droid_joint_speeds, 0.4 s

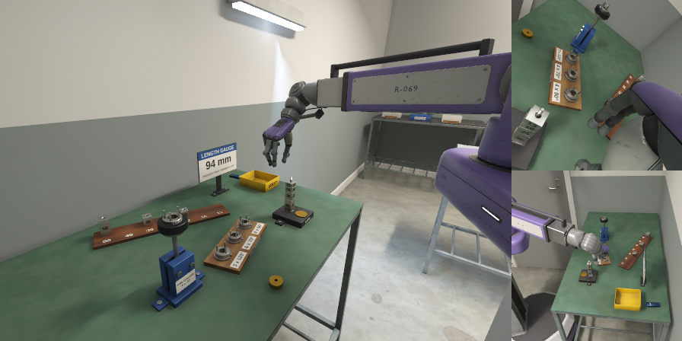R joints 42 86 76 37 -91 -99, 512 -271 167, 0 0 -100, 56 83 0, 38, tips 15 21 122, 24 74 123, 6 74 123, -8 30 68, -17 31 60. Torso joints 709. Base. Camera 392 490 400, 23 -91 -33, -97 -25 1

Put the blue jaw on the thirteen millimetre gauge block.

[0.03, 0.13, 0.156, 0.01, 0.28, 0.60, 0.24, 0.000, -0.034, 0.000, 0.000, 0.033, -0.002, 0.000, 0.034, -0.002, 0.001, 0.001, 0.013, 0.001, 0.000, 0.010, 0.000, 0.000, 0.000, 0.000]
